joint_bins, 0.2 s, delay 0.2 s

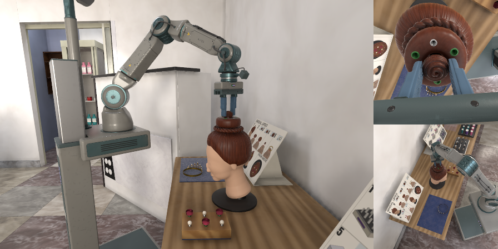R joints 29 35 -39 93 24 62 20, 358 -446 1079, 1 1 -100, -100 9 0, 36. Torso joints 594. Camera -260 -1018 1183, 58 80 -18, 81 -59 -2

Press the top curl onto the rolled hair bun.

128 127 128 128 128 129 128 48 128
